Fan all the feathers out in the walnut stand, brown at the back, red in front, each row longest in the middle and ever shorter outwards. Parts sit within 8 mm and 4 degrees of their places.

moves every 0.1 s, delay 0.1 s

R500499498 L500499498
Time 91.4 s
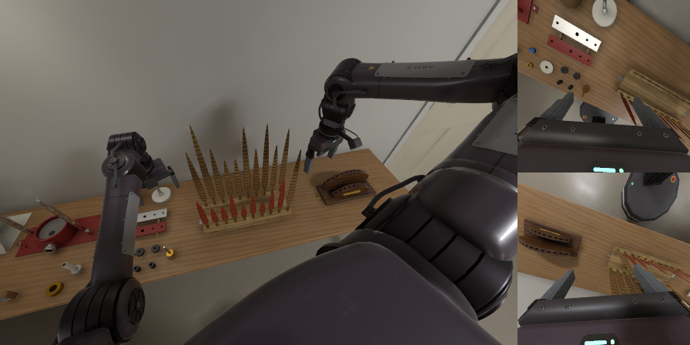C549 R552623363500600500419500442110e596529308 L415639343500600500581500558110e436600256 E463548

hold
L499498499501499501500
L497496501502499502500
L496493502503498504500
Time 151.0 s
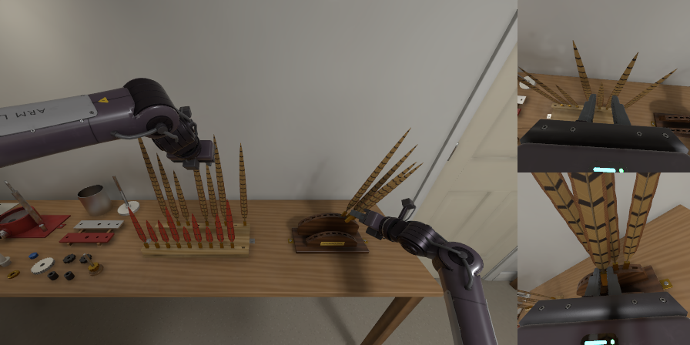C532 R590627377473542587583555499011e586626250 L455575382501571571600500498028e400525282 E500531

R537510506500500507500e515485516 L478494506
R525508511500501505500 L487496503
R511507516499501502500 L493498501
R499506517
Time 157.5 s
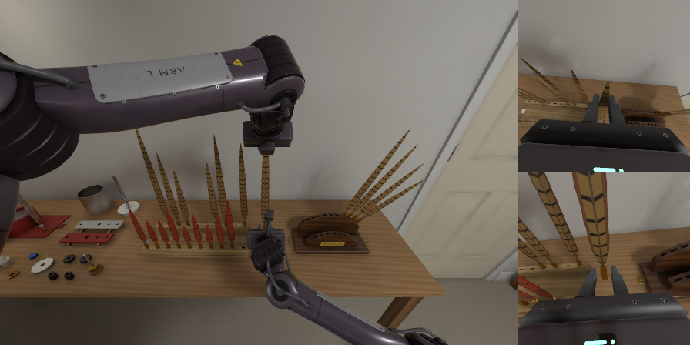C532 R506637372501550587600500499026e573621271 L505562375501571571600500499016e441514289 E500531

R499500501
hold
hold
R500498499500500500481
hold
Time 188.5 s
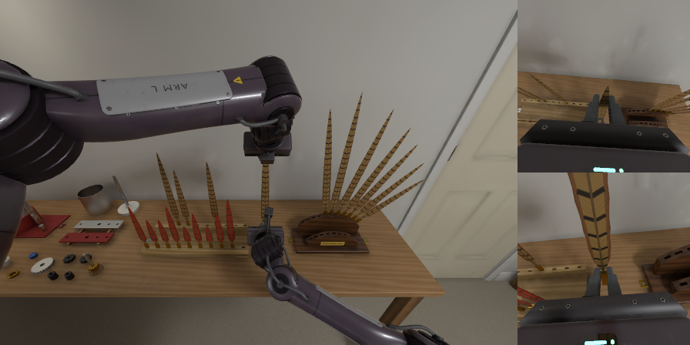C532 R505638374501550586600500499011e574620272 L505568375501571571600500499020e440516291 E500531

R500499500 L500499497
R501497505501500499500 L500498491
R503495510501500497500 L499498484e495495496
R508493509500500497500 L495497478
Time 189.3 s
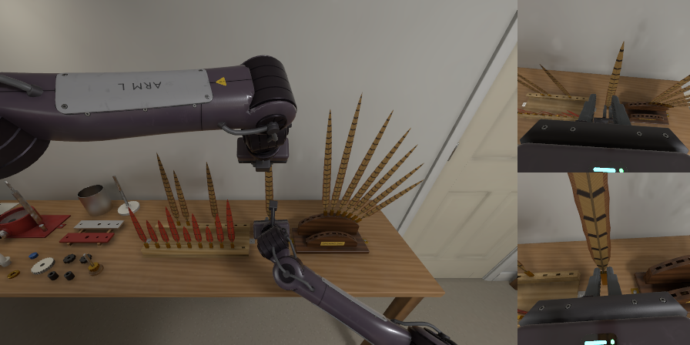C532 R512634378504550587600494499011e577618273 L500568366501571571600500499028e432514289 E500531

R534488501500500494500e522495493 L451510510e461509494
R535488500500500494500 L449509510e460512492
R536487499500501495500 L450509509e462514491
R535488499499501495500 L450509509e464514490
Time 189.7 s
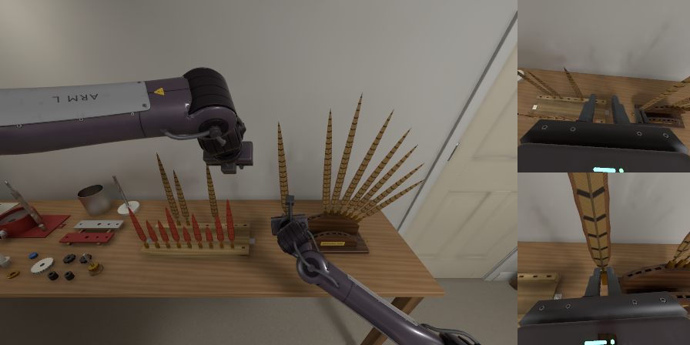C532 R528629378508550587599486499011e587616269 L480573370501571571600500498028e415518286 E500531

R535488500500500495500 L450509509e467515489
R535489500500500495500 L450510510e469516487
R535489500500500494500 L450510510e472516487
R530490501500500495500 L451509510e474516487
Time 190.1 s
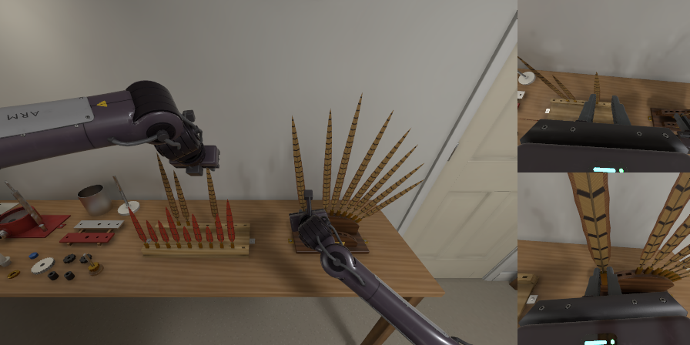C532 R545624378513549586597477499011e594616261 L456578376501571571600500498028e396526279 E500531

R524492503500500497500 L451509509e477516487
R515496509500501498500 L450510509e480515487
R508499514e498496511 L450509510e482514487
R504503515e499493512 L452509510e486513489
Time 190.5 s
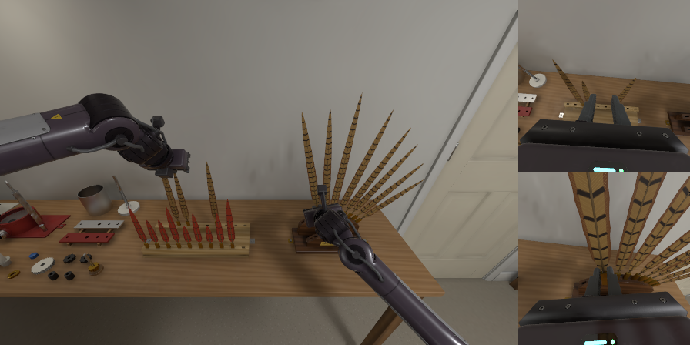C532 R554622381515549586596473498011e595617260 L437582380501571571600500498028e388531274 E500531

R503506511e500495508 L456508509e489512492
R503508505 L467506506e493509495
R504508501 L479503503e497505498
L491500500
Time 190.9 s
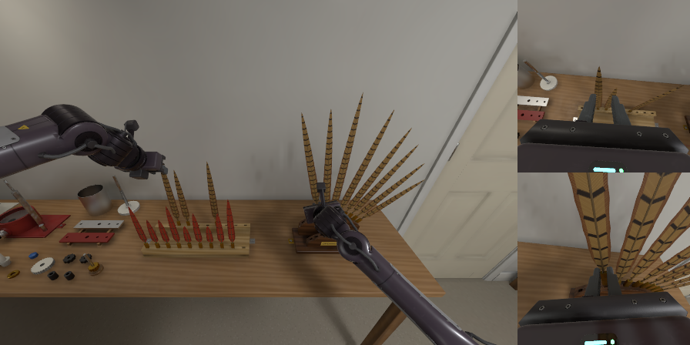C532 R556624386516549586596473498011e596614263 L418586385501571570600500498028e383536269 E500531

R502501499
hold
hold
hold
hold
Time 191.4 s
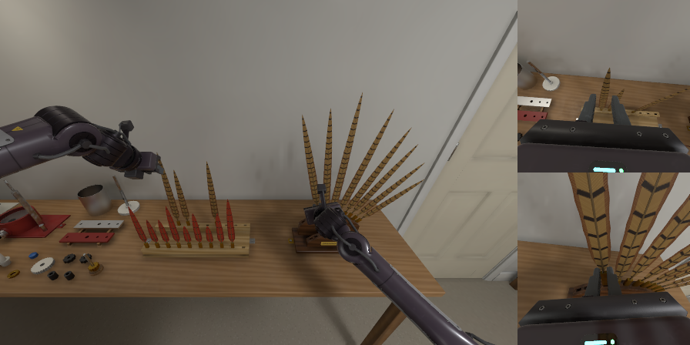C532 R556626386516549586596473498011e596614263 L415586385501571571600500499028e382537269 E500531

L502499499
R502499498
hold
R501500499 L501499498
hold
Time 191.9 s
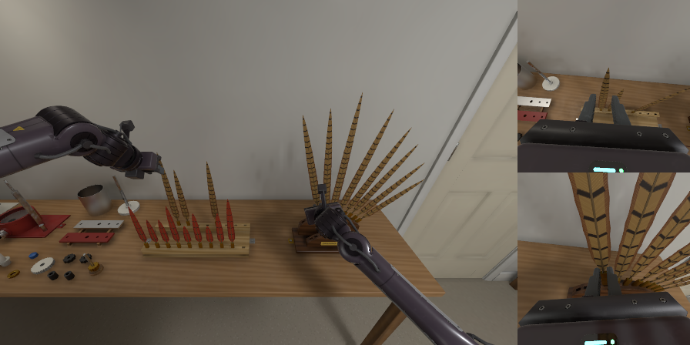C532 R556626386516549586596473498011e596614263 L416586386501571571600500499028e382536269 E500531

hold
R501500501 L500501505
R501501502 L501504511
R501502502500499500500 L501507516
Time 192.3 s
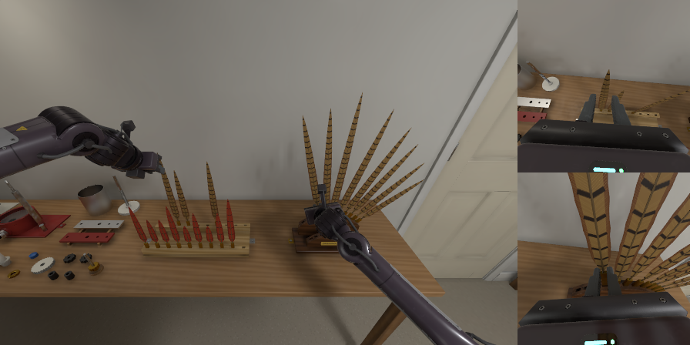C532 R557626386516549586596473498011e596614263 L416586387501571571600500499028e383537270 E500531

R502503500 L501507518
R503505499 L501506516
R503506498 L501504512
R503506498 L501502506
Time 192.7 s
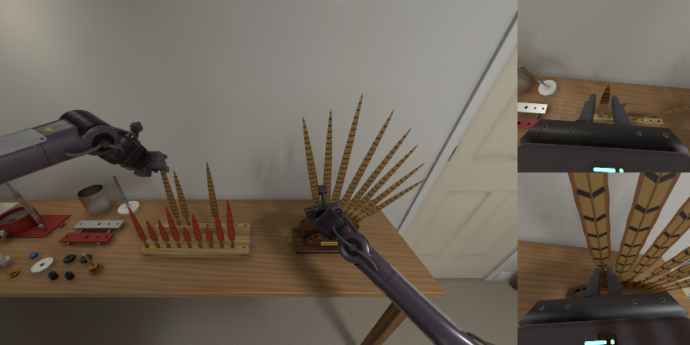C532 R557627387515548586596473499011e596614263 L416590395501571570600500498028e387537275 E500531

hold
hold
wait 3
L502498500
hold
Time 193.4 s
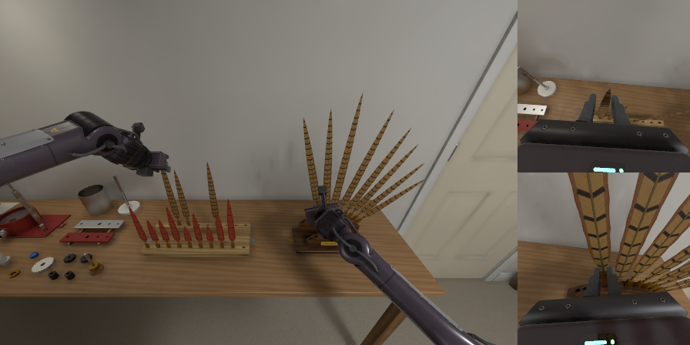C532 R557627387515548587596473499011e597614263 L416590396501571571600500499028e388537277 E500531

hold
hold
R501501499
R500496499
R500495498
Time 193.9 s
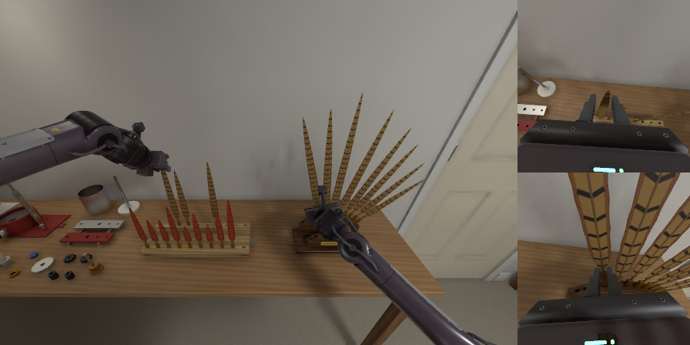C532 R557627387515549586596473499011e596614263 L416590396501571571600500499028e388537277 E500531

R500496496
R500499496
R501502498
R502506499
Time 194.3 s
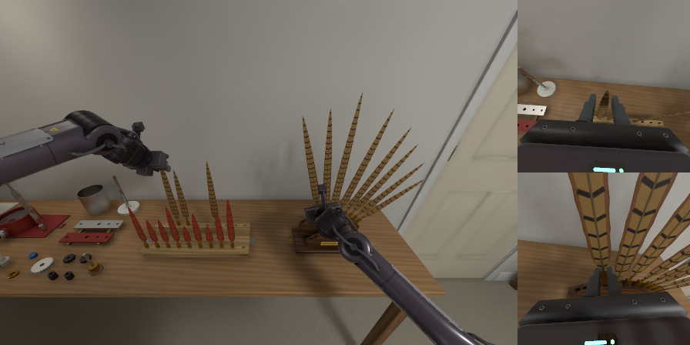C532 R556626386515549586596473499011e596614263 L416590396501571571600500499028e388537277 E500531

R503508499
R503505499
hold
hold
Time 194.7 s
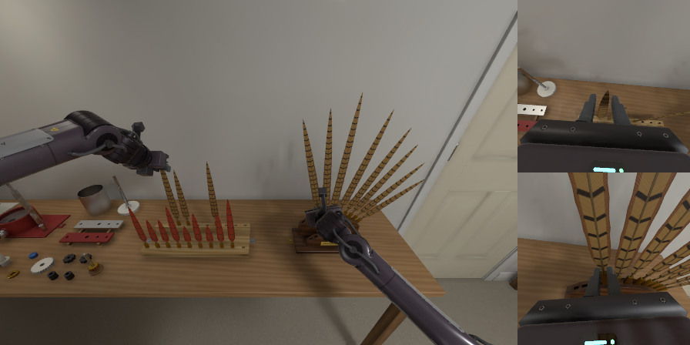C532 R557629386515549586596473499011e597614262 L416590396501571571600500499028e388537277 E500531

hold
R501503498 L500499498500500500484
R503507497
R503509497 L501499499
R503509498
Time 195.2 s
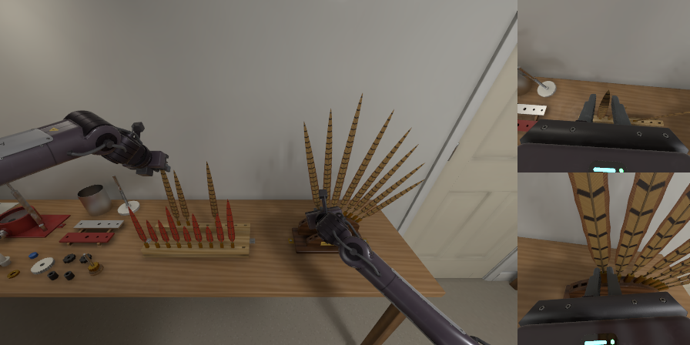C532 R558631386515548586596473499011e597614261 L416590396501571570600500498028e388537277 E500531

R502507498
R501503498500500500510
R501501498500500500504
hold
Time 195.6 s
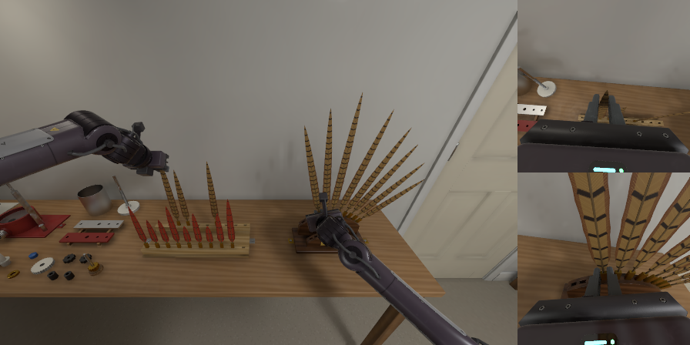C532 R558633386515548586596473499011e598614261 L416590396501571570600500499016e388537277 E500531

hold
hold
hold
R500499498 L500498498
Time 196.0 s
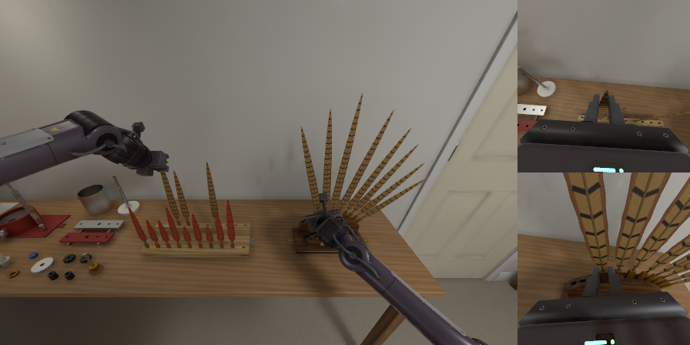C532 R559634386515549586596472499015e598614261 L416590396501571570600500498016e388537277 E500531

R499497491 L500491498
R498495483 L500483498
R495494477 L501475497e506489501
R491495474500500501511 L502471494e505487499
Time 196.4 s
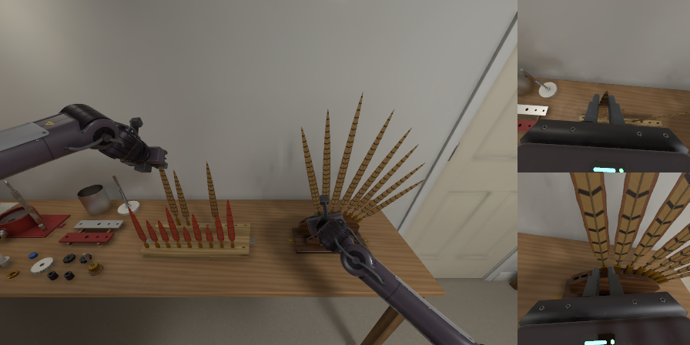C532 R558633381515549586596473499015e600614259 L416586396501571570600500498016e388536276 E500531

R485497480500500503500e498503496 L501475483
R480500488500501503500e493505502 L503484473
R475501492500500503500 L511491472
R474501492500500504500 L523495477
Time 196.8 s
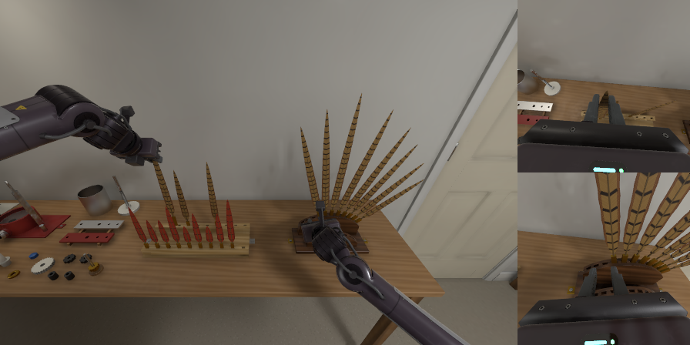C532 R550632374514549586597476498026e600614257 L417577388501571571600500499016e386533272 E500531

R474501493500500505500 L538498485
R475502493500500504500 L550498492e517489515
R475501493500500504500 L555498495e523486519
R474502492500500504500 L554498494e525487520
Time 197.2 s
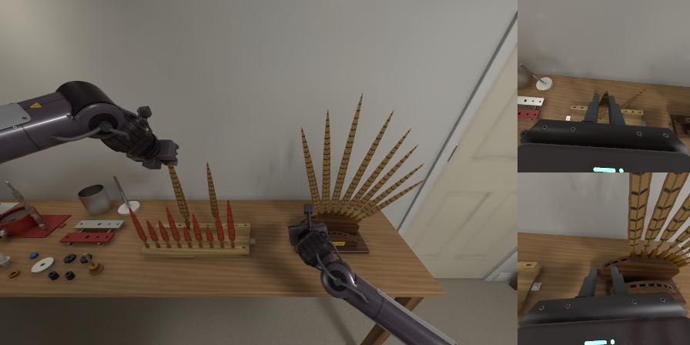C532 R538633371510550586598482499026e597615260 L434576383501571571600500499016e388530273 E500531

R473501492501500504500 L554498493e528488521
R473501492501500504500 L553498494e531489521
R474501492500500505500 L553499495e533490521
R473501492500500505500 L553499495e536491520
